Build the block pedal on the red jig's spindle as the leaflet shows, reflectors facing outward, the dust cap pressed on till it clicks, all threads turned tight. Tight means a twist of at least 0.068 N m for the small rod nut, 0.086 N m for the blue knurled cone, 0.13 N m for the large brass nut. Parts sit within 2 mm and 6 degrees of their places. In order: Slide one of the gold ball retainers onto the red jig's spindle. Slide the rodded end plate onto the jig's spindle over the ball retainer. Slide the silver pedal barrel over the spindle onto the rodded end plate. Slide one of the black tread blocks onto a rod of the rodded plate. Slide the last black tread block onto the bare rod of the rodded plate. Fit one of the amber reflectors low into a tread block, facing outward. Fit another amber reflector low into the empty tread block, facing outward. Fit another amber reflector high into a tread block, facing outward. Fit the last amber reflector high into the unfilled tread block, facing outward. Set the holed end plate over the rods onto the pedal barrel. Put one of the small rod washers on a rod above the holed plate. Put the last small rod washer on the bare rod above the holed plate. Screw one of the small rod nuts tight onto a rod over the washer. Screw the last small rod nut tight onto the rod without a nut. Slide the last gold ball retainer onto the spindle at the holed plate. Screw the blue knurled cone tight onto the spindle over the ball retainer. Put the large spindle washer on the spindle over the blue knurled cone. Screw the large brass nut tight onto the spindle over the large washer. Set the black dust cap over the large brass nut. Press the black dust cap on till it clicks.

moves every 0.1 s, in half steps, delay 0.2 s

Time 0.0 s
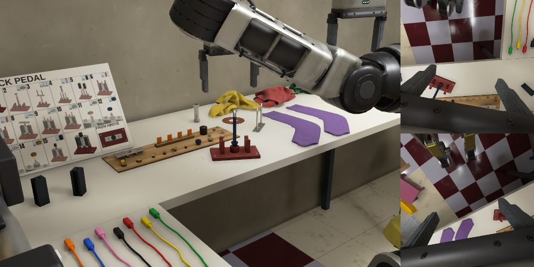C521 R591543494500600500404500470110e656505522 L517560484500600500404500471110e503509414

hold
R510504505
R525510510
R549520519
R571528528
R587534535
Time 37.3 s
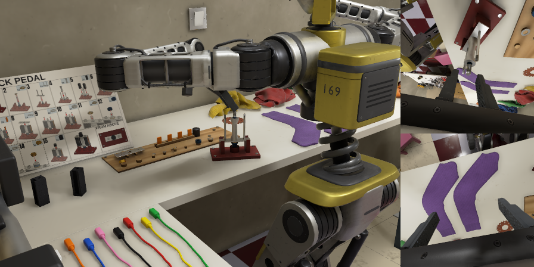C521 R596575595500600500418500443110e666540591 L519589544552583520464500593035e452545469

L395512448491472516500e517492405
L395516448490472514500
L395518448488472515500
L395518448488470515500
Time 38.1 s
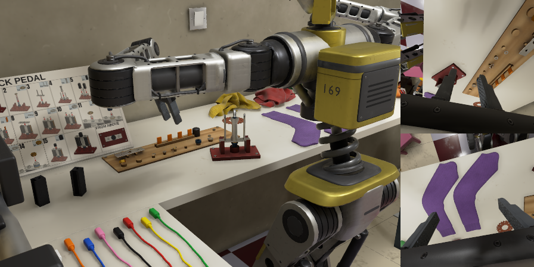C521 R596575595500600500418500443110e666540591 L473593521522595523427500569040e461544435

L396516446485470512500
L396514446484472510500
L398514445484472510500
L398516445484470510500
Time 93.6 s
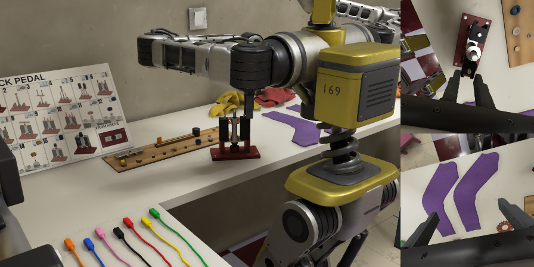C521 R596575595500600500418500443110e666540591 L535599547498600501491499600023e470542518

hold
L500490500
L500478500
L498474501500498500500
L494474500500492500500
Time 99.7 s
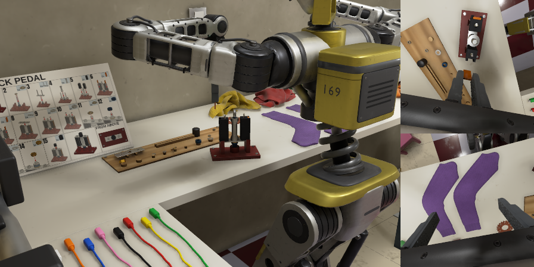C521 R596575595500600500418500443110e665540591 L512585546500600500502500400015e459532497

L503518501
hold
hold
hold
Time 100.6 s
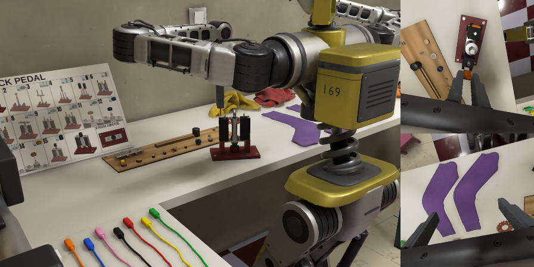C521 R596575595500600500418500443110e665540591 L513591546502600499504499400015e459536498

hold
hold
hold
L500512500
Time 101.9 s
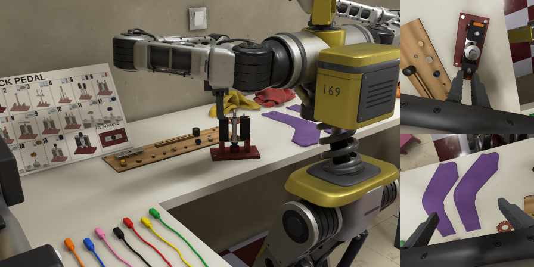C521 R596575595500600500418500443110e665540591 L513599546502600499503499400015e458539498

hold
hold
hold
hold
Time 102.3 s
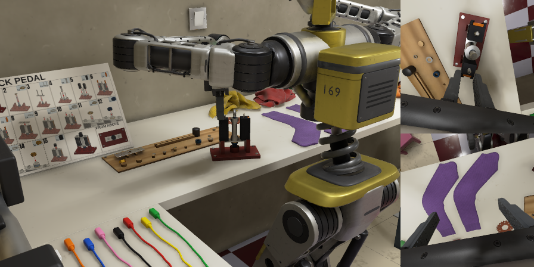C521 R596575595500600500418500443110e665540591 L513599546502600499503499400023e458539498

L500488500
L500478500
L494480500500502500500
L483490500500508500500
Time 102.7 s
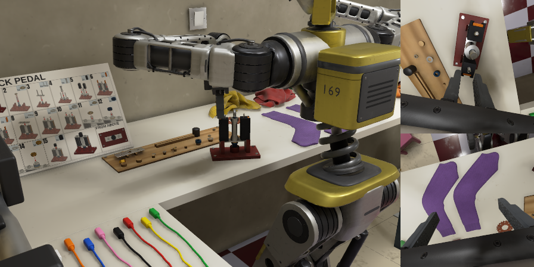C521 R596575595500600500418500443110e665540591 L513596546502600499503499400023e458538498

L460500501500518500500
L436510504500530500540
L414524503500540500540e484510448
L401534501501546502540
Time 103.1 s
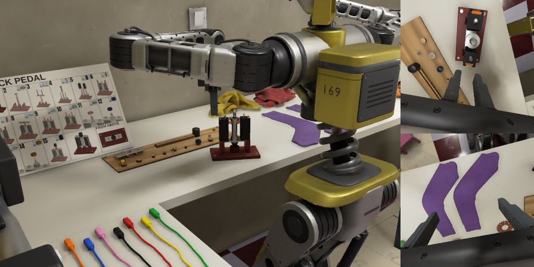C521 R596575595500600500418500443110e665540591 L505596546502600499489499401040e456539492

L397538503503548501540
L397540503503550501528
L397538503501550502500
L398538505501548502500
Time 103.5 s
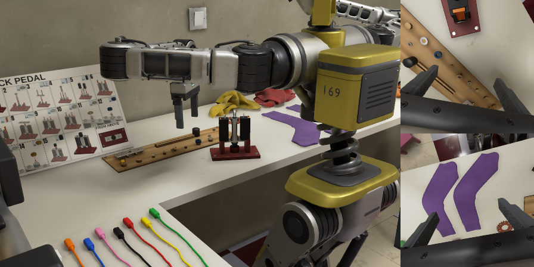C521 R596575595500600500418500443110e665540591 L485603547502600500460500409109e454542483

L399538504501546502500e498508484
L399538502501542502500
L407534501501534502500
L417530500501526502500
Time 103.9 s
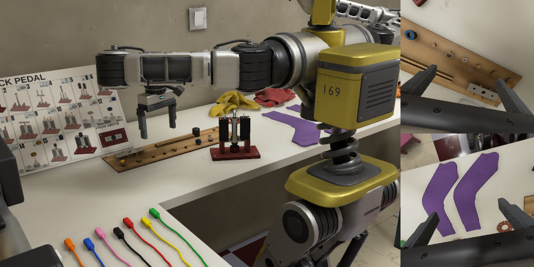C521 R596575595500600500418500443110e665540591 L460612548501600499428500431108e453546477

L428524500503518501500
L436522499503510501500
L460522500500506500500
L485520501
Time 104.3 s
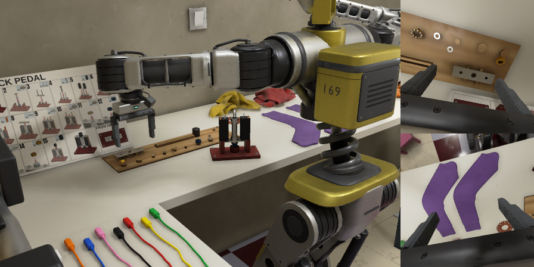C521 R596575595500600500418500443110e665540591 L445618547500600500419500442108e453548477

L498512501
L500504500
hold
hold
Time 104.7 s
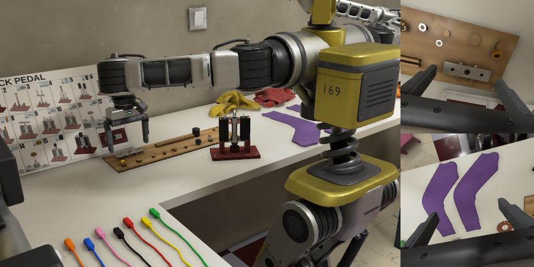C521 R596575595500600500418500443110e665540591 L441621547500600500418500443108e453550478

L500512500500498500500
L500522500
L500524500
L500520500
L500512500
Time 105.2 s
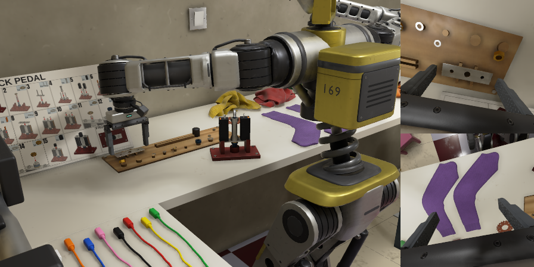C521 R596575595500600500418500443110e665540591 L441625547500600500418500442108e453552479

hold
hold
L500500500500500500482
hold
hold
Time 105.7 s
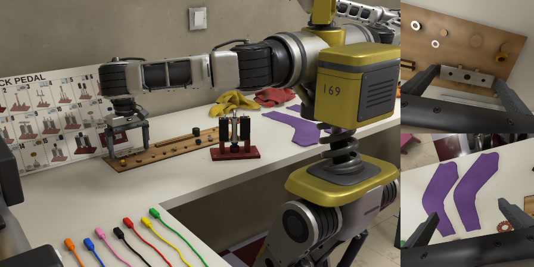C521 R596575595500600500418500443110e665540591 L441626547500600500418500442108e453552479

hold
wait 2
L500488500
L502478499
L506476500e499486496
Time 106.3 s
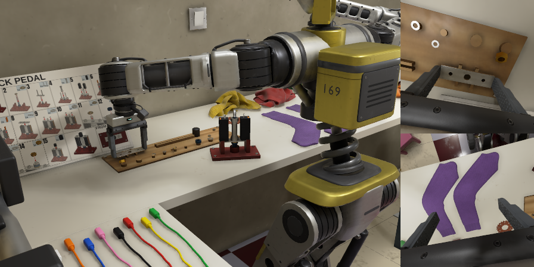C521 R596575595500600500418500443110e665540591 L441626547500600500418500442095e453552479

L518478502e499484496
L541470502500502500500e498484494
L562456501500504500500e498484488
L581446501500508500500e498478494
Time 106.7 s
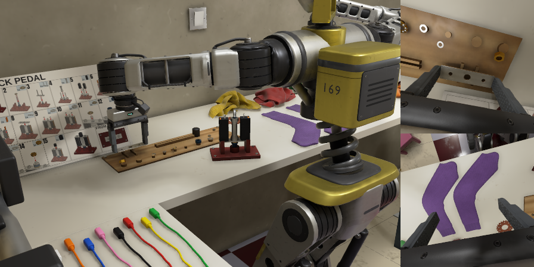C521 R596575595500600500418500443110e666540591 L444621547500600500418500442095e453549477

L594446501500514500500
L600448501499518498500
L602450500499518498500
L602454500500520500500
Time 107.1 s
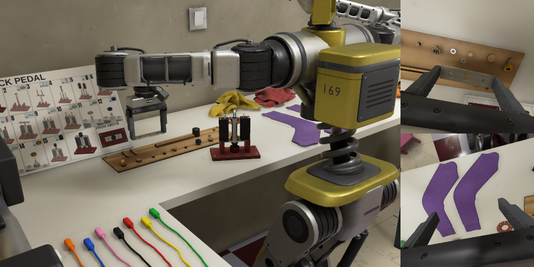C521 R596575595500600500418500443110e665540591 L463610548500600501414500449095e453544477

L601456498500522500500
L604456499499522498500e509472543
L604456499499522498500e511472549
L604456499497524499500e517474560
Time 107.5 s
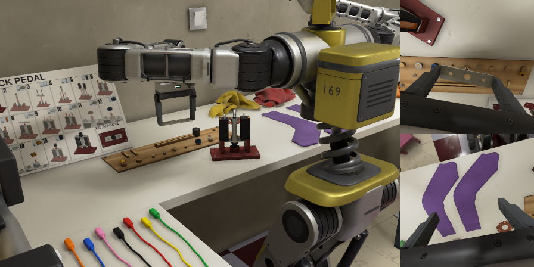C521 R596575595500600500418500443110e665540591 L485599547500600501407500464095e454540484

L603456497499524498500
L601458498500522500500
L597462497500520500500
L580476499499516498500
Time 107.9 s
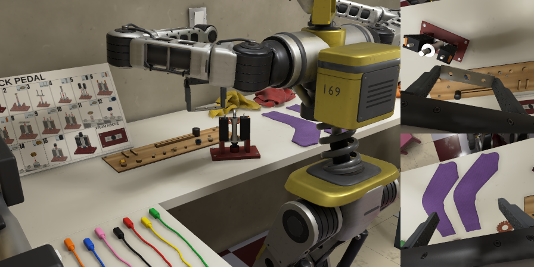C521 R596575595500600500418500443110e665540591 L508589547500600500402500481095e459534498

L558492501499512498500
L530510500
L511522500
L500518500500502500500
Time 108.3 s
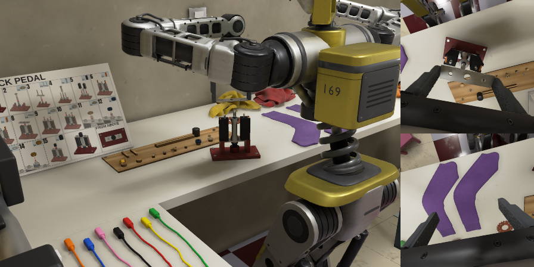C521 R596575595500600500418500443110e665540591 L524586547500600500400500492095e464532507

L498506501
hold
hold
L499510498502500499500
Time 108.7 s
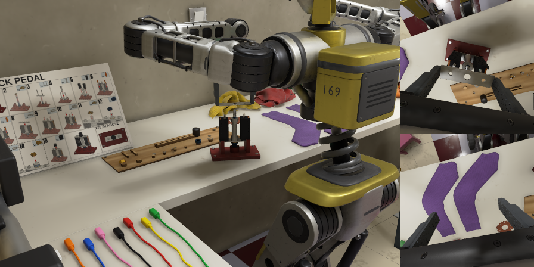C521 R596575595500600500418500443110e665540591 L524588547500600500400500493095e464533508

L499522498
L499530498
L500528500
L500524500
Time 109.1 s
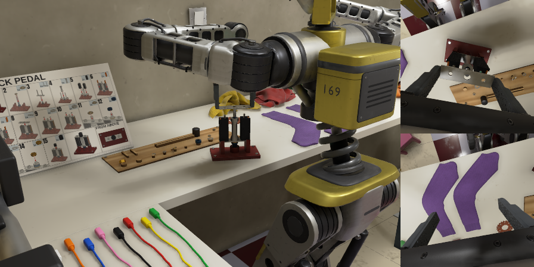C521 R596575595500600500418500443110e665540591 L524593547500600500400500493095e463535508

L500518500
L500510500
hold
hold
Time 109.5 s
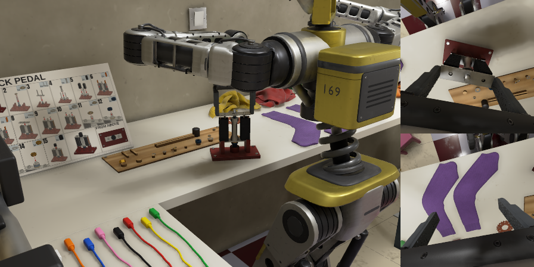C521 R596575595500600500418500443110e665540591 L524597547500600501400500493095e463538508

hold
L500508500
L500516500
L500514500
hold
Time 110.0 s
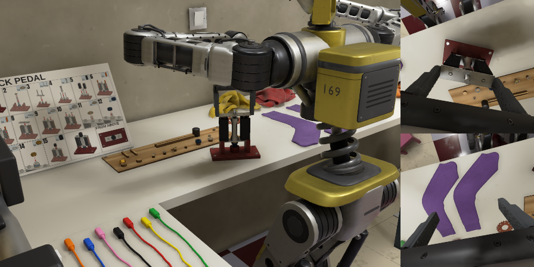C521 R596575595500600500418500443110e665540591 L524597546500600501400500493095e463538508

hold
L500502500500500500510
L500502500500500500509
hold
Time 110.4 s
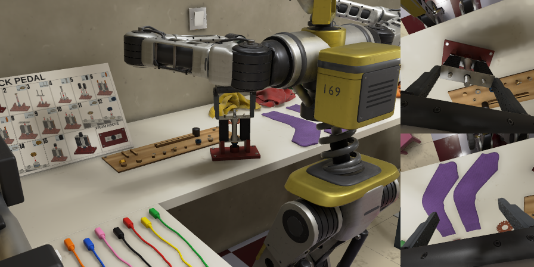C521 R596575595500600500418500443110e665540591 L524599546500600501400500493096e463539508

hold
hold
hold
L501486502e503484501
L499472503
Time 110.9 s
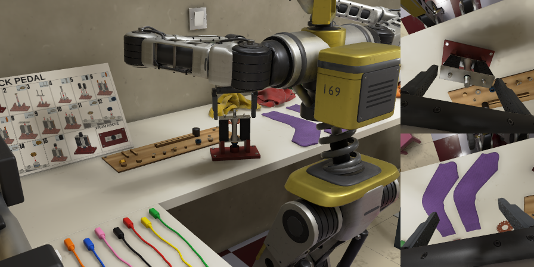C521 R596575595500600500418500443110e665540591 L524599546500600500400500493104e463539508

L498472501
L496476499
L483466500500498500500
L464458500500496500500
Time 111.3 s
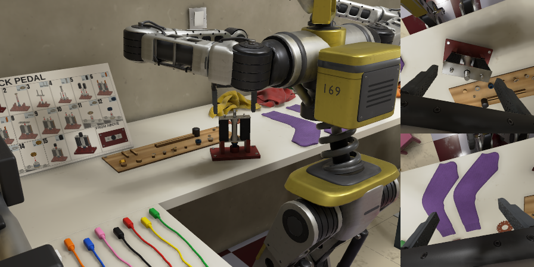C521 R596575595500600500418500443110e665540591 L524594547500600501400500493104e463536508

L432474501500496500500
L407498501500494500460
L394522501498492501460
L393536502500490500460
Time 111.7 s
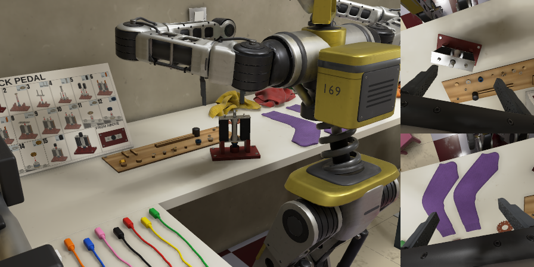C521 R596575595500600500418500443110e666540591 L510588547500600501401500489090e458534496

L393540502500490500460
L392542500500492500472e487520445
L393544502501492502500e493514456
Re500502500 L397546503501492502500
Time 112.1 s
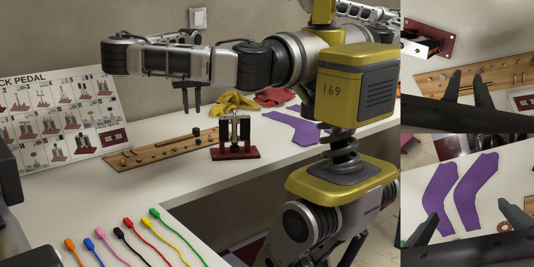C521 R596575595500600500418500443110e666539591 L486597547501600500402501482022e454540482

L408552503500492500500
L420560501501494502500
L441572500499496503500
L462572501
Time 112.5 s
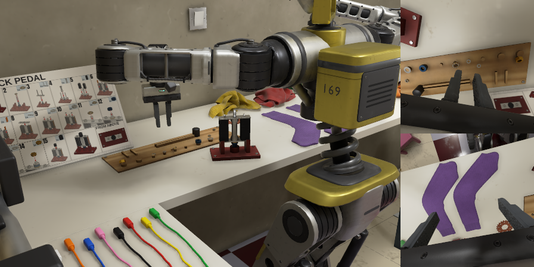C521 R596575595500600500418500443110e666540591 L465609548501600500403501477022e453544477

L483560500
L496544499
L501524502
hold
